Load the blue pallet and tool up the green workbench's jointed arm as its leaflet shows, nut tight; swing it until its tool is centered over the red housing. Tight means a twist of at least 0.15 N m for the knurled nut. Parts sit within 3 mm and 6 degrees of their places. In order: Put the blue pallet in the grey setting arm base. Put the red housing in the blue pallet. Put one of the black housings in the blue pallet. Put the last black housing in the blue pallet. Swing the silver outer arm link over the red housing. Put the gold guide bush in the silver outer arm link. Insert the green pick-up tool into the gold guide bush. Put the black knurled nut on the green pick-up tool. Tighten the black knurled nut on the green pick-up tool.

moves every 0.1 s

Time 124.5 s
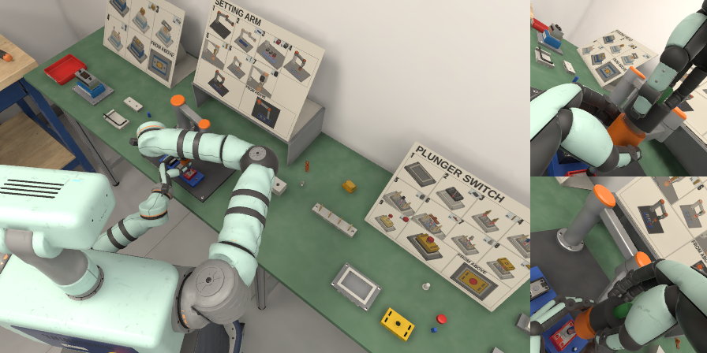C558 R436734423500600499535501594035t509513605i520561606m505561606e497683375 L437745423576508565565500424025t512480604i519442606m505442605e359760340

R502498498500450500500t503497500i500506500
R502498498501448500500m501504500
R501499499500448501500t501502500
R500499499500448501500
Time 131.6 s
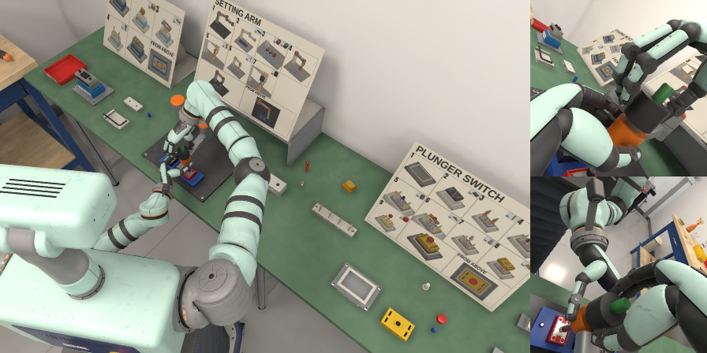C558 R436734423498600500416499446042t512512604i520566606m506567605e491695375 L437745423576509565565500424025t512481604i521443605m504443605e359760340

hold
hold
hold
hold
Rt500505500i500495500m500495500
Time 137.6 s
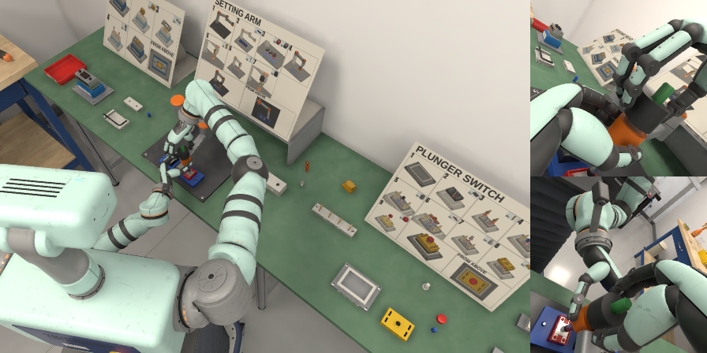C558 R436734423500600500417500445042t512512604i520566606m505567605e490694376 L437745423576509565565500424025t513481605i520443605m505443605e359760340

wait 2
Rt500505500i500495500m500495500
hold
Ri500494500m500495500
Rt500504500i500494500m500495500
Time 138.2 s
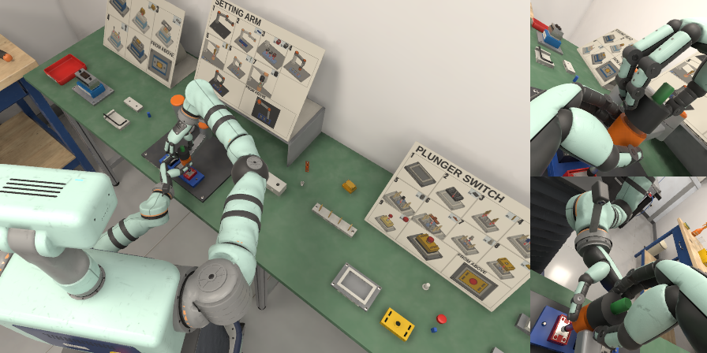C558 R436734423500600500416500445033t512516604i520562606m505562605e490694376 L437745423576509565565500424025t513481605i520443605m505443605e359760340

Rt500499500i500494500m500495500
Ri500498500m500495500
Rm500495500
Rm500495500
Rt501507499i499494499m500498499
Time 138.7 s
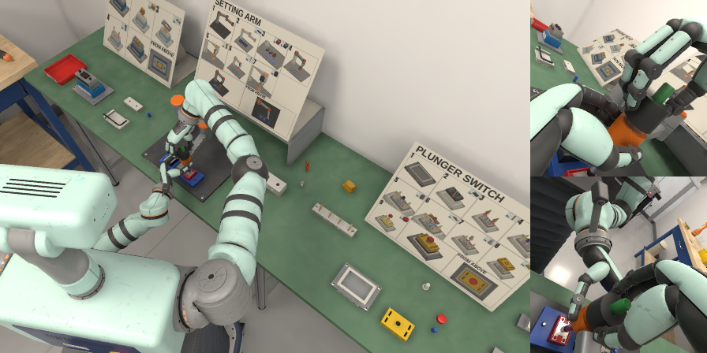C558 R436734423500600500416500445029t512516604i520559606m505556605e490694376 L437745423576509565565500424025t513481605i520443605m505443605e359760340

Rt502519496i498488497m500492496
Rt503530491i498483495m499487494
Rt503531489i498482494m499485493
R501498498500512500500t502524493i498485496m500489496
R501498498500533500500t502521494i498486496m500491496
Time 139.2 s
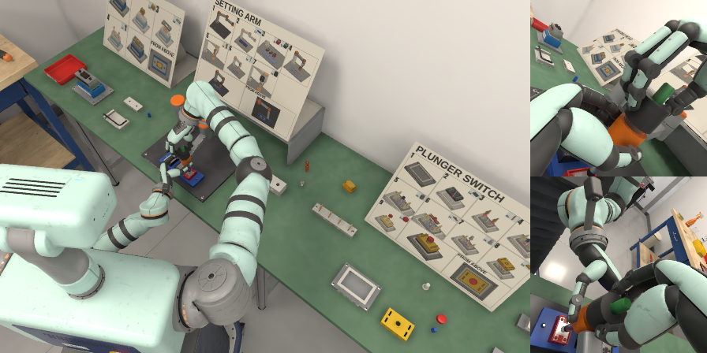C558 R436734423501600500409500458026t512518604i521558606m505555605e493695375 L437745423576509565565500424025t513481605i520443605m505443605e359760340

R501498498500547500500t503523493i497486496m500490496
R501498498500552500500t504526491i497485495m499489495
R500498498500553501500t505530490i497484495m500488495
R499498498501553501500t505531489i498483494m500487494
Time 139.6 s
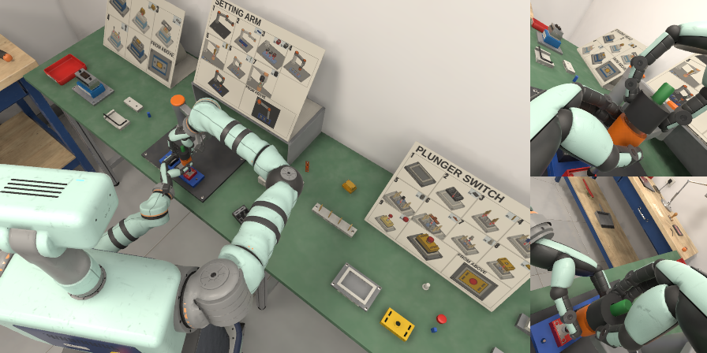C558 R437734424501600500406501534026t511517604i520557605m505555604e511695369 L437745423576509565565500424025t513481605i520443605m505443605e359760340

R499498498501553501500
R498499498500552501500e505485499
R498498498500552501500
R498498498501553501500t509532489i496485495
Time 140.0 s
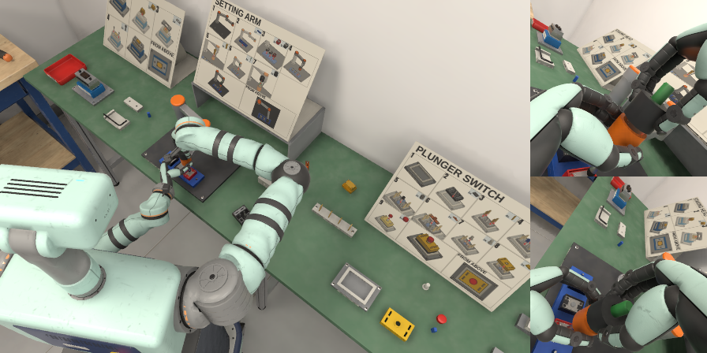C558 R437735423500600499458501591025t508517604i522556605m506555604e514688368 L437745423575509565565500424025t513481605i520443605m505443605e359760340

R498498498501553500500
R497498498500553500500
R497498499501553500500
R498498499501553499500t510532488m499487495
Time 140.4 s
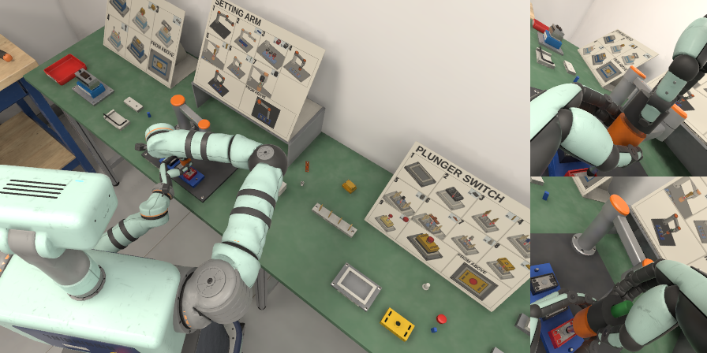C558 R437735423499600499536501593025t509517604i520556605m505555604e501680374 L437745423575509565566500424025t513481605i520443605m505443605e359760340

R498498499501541499500
R498498500501520499500
hold
hold
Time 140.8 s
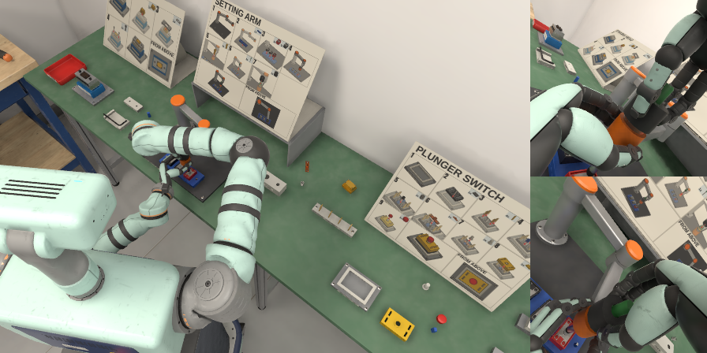C558 R437735423500600500560500580025t509517604i519557605m504555605e491675376 L437745423575509565566500424025t513481605i520443605m505443605e359760340

R499498500500501500500t508525493i499488496m501490496
Rt503509499i500496499m500497499
Rt500499500i500501500m500501500
Rt500499500m499501500
